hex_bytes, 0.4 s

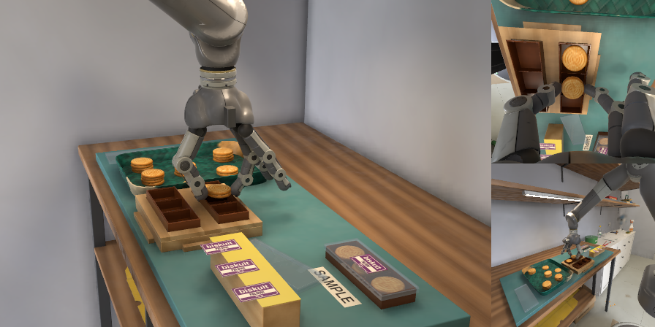R -45 388 1011, 0 100 0, 93 0 36, 40, tips 0 -33 176, 30 107 171, 0 30 178, -30 108 169. Base. Camera 467, 0 33 95, 100 0 0

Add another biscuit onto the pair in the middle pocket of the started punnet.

800800800800800800AC58007CE8028008027FE8008437F0800800800800800800
